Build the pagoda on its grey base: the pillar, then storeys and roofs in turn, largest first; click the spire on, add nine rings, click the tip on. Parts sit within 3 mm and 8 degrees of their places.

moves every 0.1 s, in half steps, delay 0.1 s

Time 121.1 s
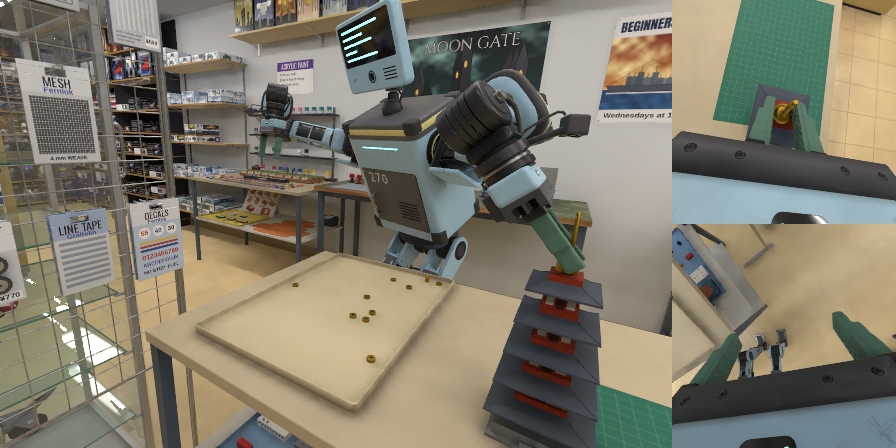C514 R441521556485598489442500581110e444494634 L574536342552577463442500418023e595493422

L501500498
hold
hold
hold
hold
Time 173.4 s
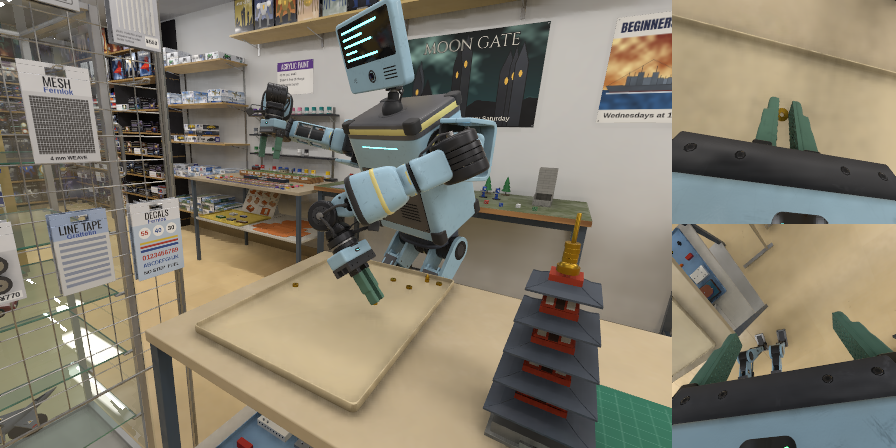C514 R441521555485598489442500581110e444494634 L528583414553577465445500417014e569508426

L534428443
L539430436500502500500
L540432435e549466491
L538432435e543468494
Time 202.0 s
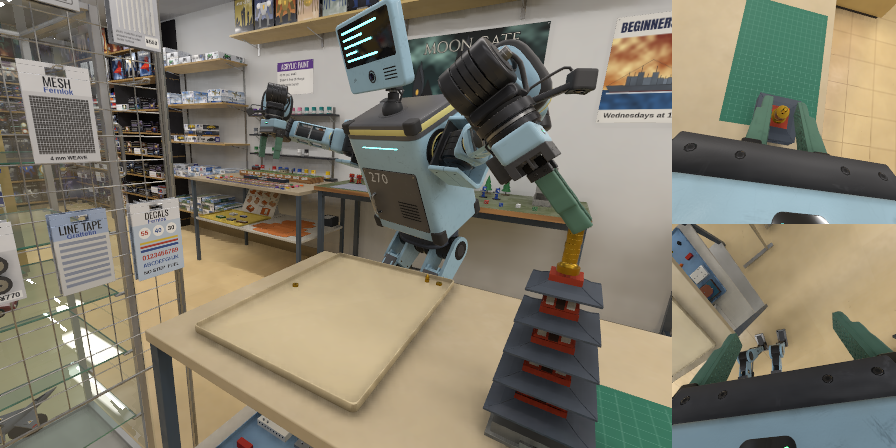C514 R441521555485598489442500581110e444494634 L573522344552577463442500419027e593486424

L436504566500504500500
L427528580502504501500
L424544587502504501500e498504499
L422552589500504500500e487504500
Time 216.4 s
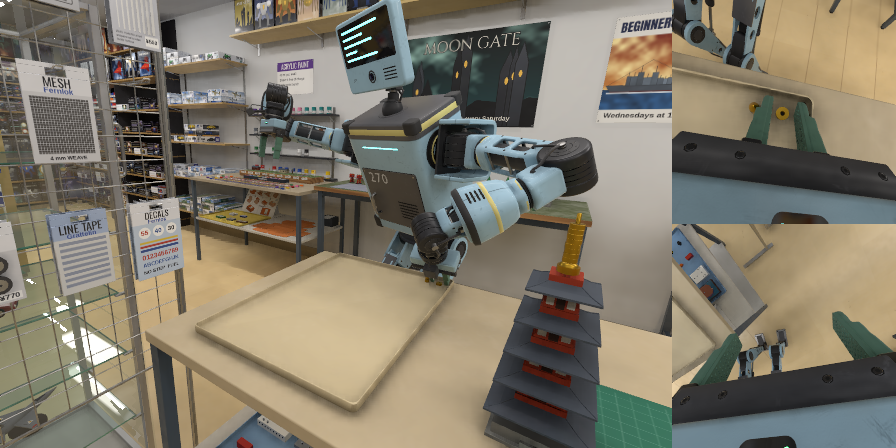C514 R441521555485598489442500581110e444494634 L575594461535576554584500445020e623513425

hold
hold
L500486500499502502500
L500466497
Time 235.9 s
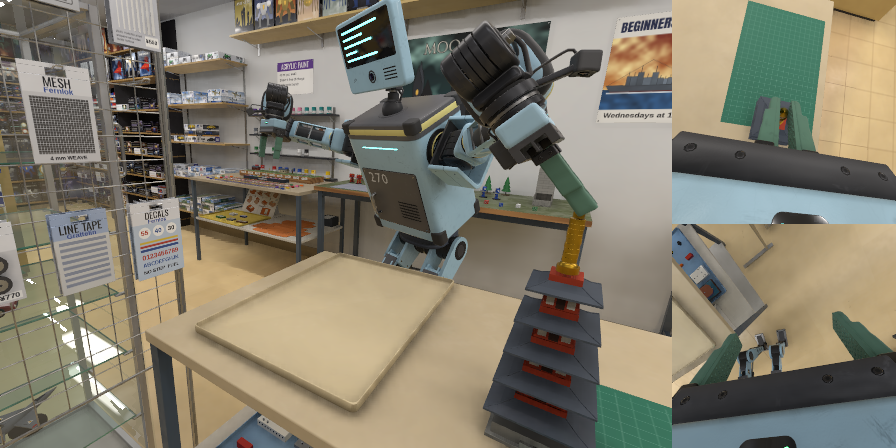C514 R441521555485598489442500581110e444494634 L575519342553576462442500418011e592486424

hold
hold
hold
hold
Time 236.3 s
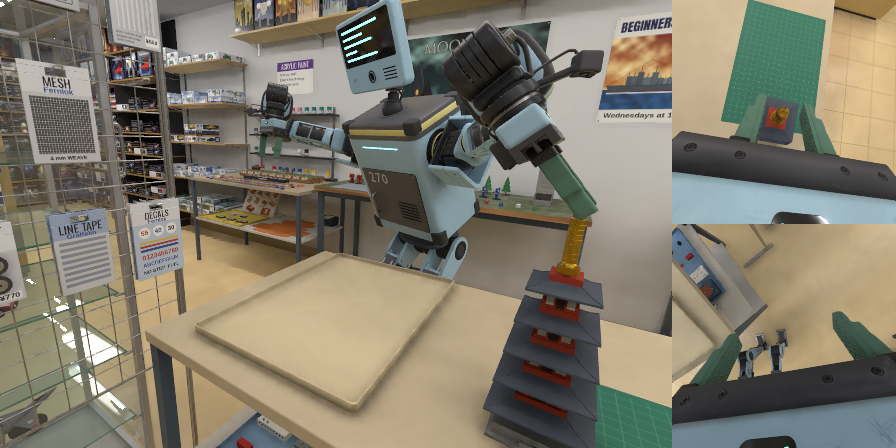C514 R441521555485598489442500581110e444494634 L575519342552577463442500418050e592486424

hold
L495492503
L483476512
L468466523
L452462533
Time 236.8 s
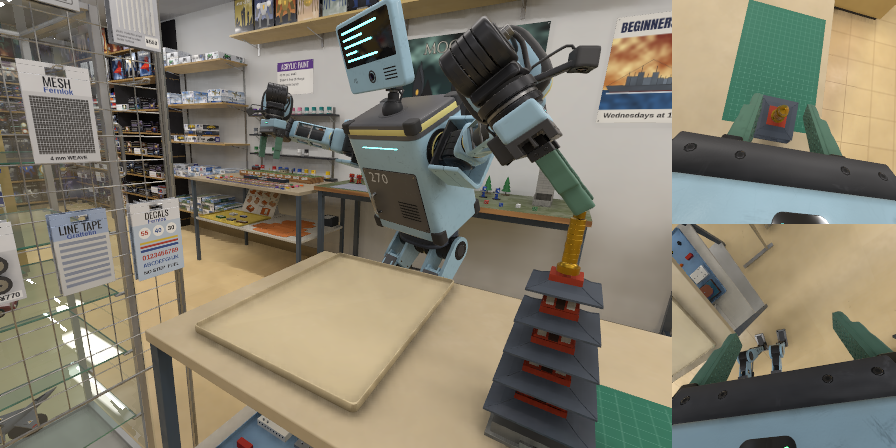C514 R441521555485598489442500581110e444494634 L572516344552577463442500418050e591484425

L441472540
L432488548
L436500546e477488507
L446504538
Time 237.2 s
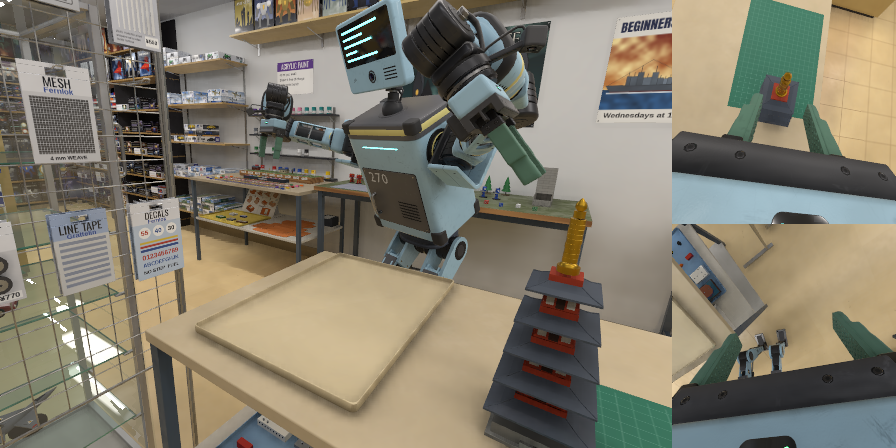C514 R441521555485598489442500581110e444494634 L559511354552577463442500419050e586481426

L464502525500500500500
hold
hold
hold
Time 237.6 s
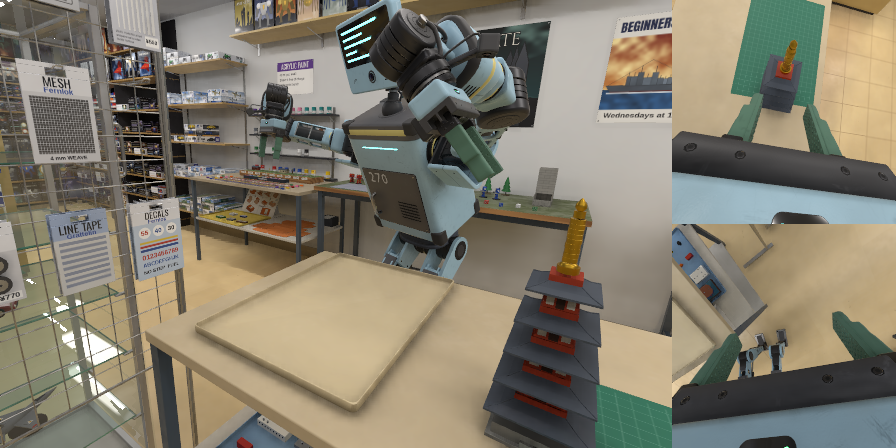C514 R441521555485598489442500581110e444494634 L553512358552576462442500419050e584481427

hold
hold
hold
hold
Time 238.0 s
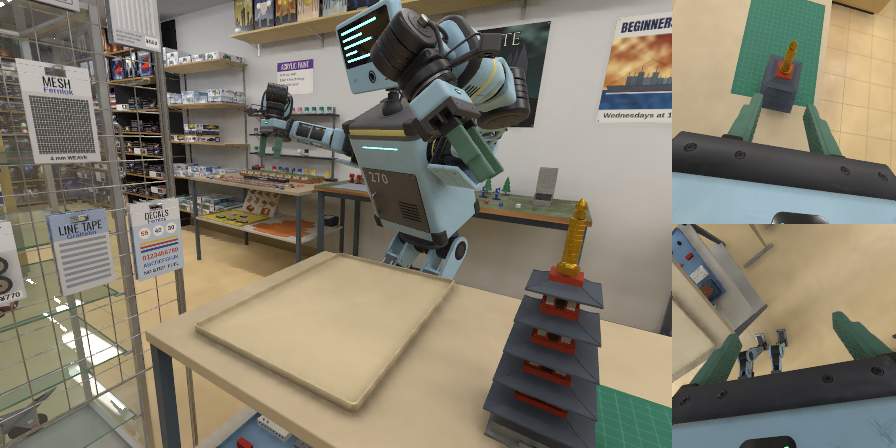C514 R441521555485598489442500581110e444494634 L553512358552577463442500419050e584481427

hold
hold
hold
hold
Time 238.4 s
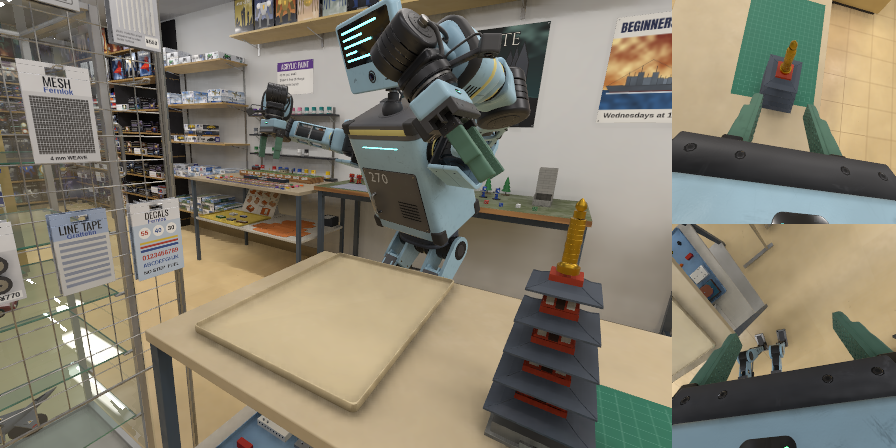C514 R441521555485598489442500581110e444494634 L553512358552577463442500419050e584481427

done
